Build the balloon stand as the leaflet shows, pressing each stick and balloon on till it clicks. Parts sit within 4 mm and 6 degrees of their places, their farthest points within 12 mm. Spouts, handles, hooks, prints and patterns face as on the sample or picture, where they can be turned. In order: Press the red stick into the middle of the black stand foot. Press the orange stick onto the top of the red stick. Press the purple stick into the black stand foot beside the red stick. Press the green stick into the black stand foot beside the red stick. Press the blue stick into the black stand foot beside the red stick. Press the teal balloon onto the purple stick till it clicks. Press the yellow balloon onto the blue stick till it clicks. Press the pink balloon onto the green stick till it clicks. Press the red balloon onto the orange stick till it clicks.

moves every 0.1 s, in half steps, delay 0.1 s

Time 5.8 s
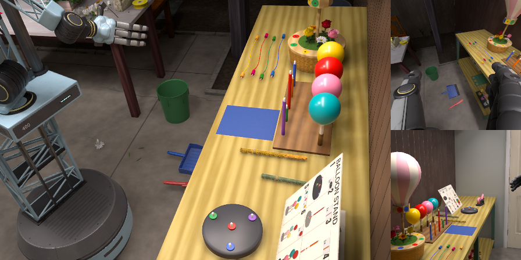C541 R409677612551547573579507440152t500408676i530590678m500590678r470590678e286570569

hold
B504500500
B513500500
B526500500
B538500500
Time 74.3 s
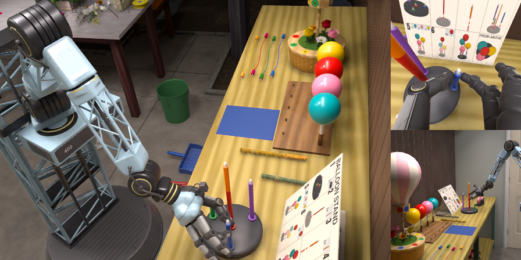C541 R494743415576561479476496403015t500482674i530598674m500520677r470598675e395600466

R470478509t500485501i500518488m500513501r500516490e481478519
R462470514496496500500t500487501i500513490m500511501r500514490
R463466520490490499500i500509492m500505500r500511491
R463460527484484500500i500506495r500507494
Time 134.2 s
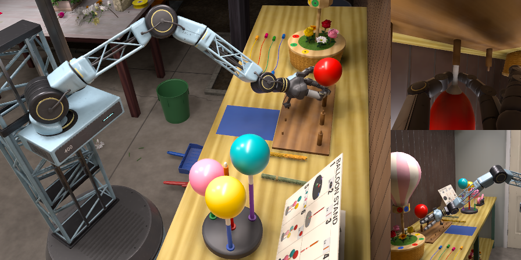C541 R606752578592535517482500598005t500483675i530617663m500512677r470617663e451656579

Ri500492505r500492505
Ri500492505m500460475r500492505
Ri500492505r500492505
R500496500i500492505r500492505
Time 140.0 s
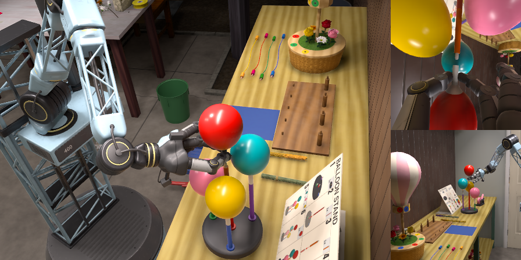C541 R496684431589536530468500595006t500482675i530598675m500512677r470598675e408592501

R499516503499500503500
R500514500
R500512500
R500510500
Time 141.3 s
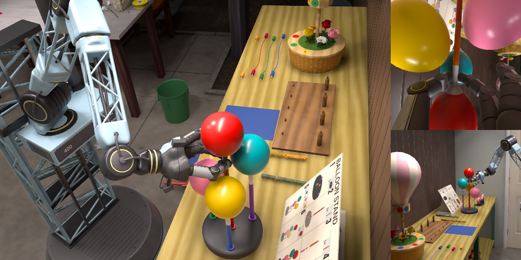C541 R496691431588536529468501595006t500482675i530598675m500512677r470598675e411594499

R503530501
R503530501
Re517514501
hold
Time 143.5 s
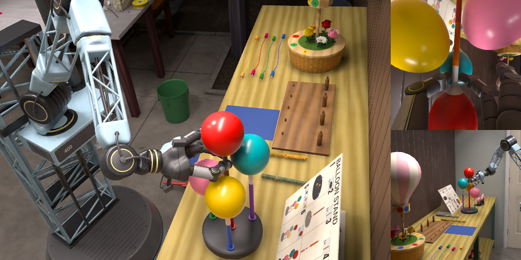C541 R496691432588537529468500595019t500476675i530603673m500519677r470602673e411594500

R462496488t500487501i500513491m500513501r500517488
R444492480t500490500i500512491m500509500r500512490
R433486477t500494500i500510492m500506500r500507494
R419476474t500498500r500504497
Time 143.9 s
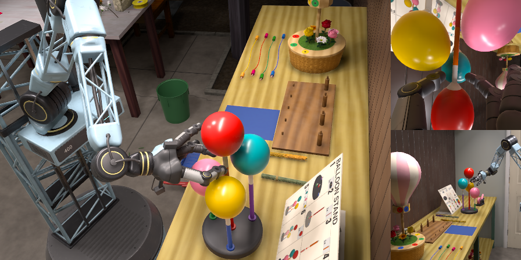C541 R489690429588537529468501595046t500463676i530619662m500533678r470621661e409593499

R414470473i500503497
R428472478t500501500r500501499
R451480485
R477490493i500503497
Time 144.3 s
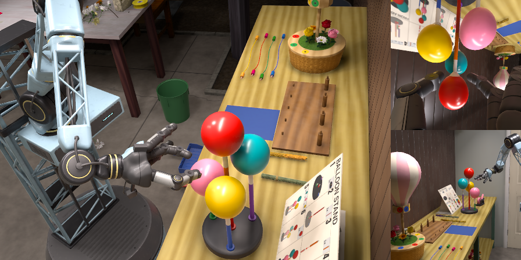C541 R472684424588537529469501595051t500461676i530622659m500536678r470624657e401589496

hold
Ri500505496
hold
Ri500503497
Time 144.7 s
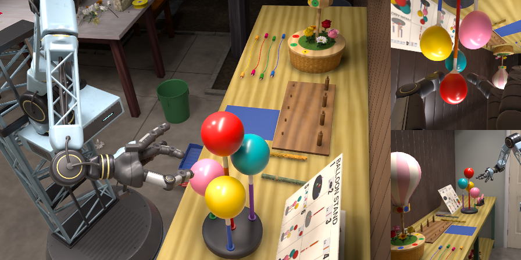C541 R470683423588537529468500595051t500461676i530622659m500536678r470624657e400588496

Ri500500499
hold
hold
Ri500501500
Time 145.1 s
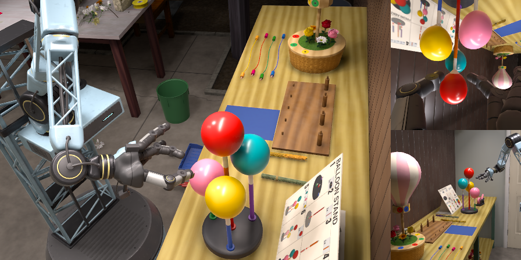C541 R470683423588537529468500595051t500461676i530624657m500536678r470624657e400589496

Ri500500501
Ri500500501
hold
hold
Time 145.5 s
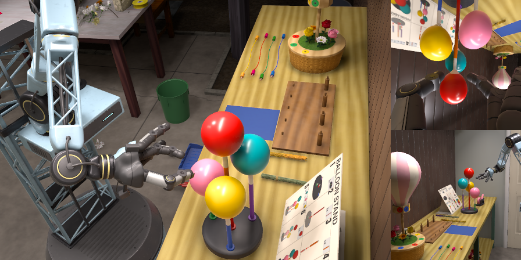C541 R470683423588537529468500595051t500461676i530625657m500536678r470624657e400589496

Ri500501499
hold
hold
hold
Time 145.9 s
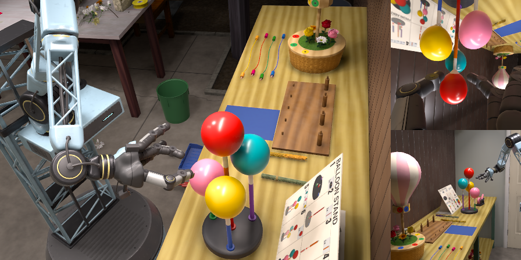C541 R470683423588537529468500595051t500461676i530623658m500536678r470624657e400589496

hold
hold
hold
hold
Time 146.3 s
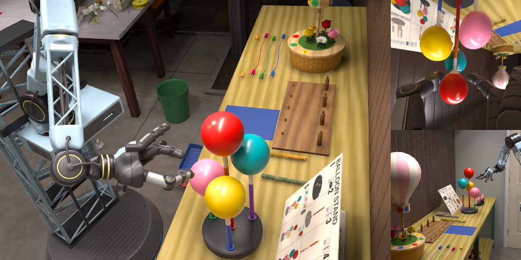C541 R470683423588537529468500595051t500461676i530623658m500536678r470624657e400589496

done
